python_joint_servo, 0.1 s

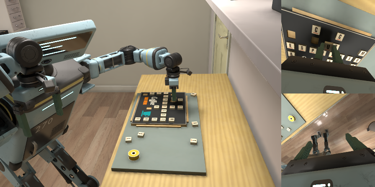R joints 163 50 -87 114 -51 109 -109, 367 -227 1136, 0 0 -100, 0 -100 0, 110. L joints 120 78 -85 96 90 -92 40, 476 507 880, 2 -1 -100, 39 -92 2, 26. Torso joints 339. Base. Camera 929 -628 1505, -45 78 -44, 88 47 -7
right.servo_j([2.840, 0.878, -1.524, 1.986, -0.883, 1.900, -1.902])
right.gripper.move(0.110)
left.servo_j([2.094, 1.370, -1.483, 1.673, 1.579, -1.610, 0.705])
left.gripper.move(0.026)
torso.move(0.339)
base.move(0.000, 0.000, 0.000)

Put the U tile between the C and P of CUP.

right.servo_j([2.839, 0.878, -1.525, 1.986, -0.884, 1.900, -1.903])
left.servo_j([2.068, 1.441, -1.477, 1.662, 1.565, -1.596, 0.579])
left.gripper.move(0.000)
